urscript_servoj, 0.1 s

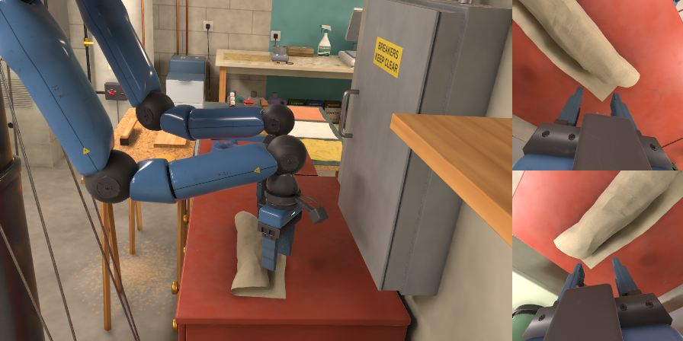R joints -4 16 89 0 -105 -141, 533 -184 993, 0 0 -100, 57 82 0, 54. L joints -23 23 79 0 -102 -122, 535 25 993, -1 0 -100, -57 82 0, 53. Torso joints 844. Base. Camera 417 -979 1530, 7 91 -40, 100 -5 6
servoj([-0.0691, 0.2830, 1.5497, -0.0011, -1.8296, -2.4669]) # right
rq_move(109) # right
servoj([-0.3966, 0.4025, 1.3730, 0.0016, -1.7818, -2.1357]) # left
rq_move(111) # left
set_torso([0.844])
set_base([0.000, 0.000, 0.0000])

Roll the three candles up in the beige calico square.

servoj([-0.0601, 0.2963, 1.5107, -0.0007, -1.8040, -2.6242]) # right
rq_move(120) # right
servoj([-0.3865, 0.4101, 1.3412, -0.0009, -1.7494, -2.2946]) # left
rq_move(119) # left
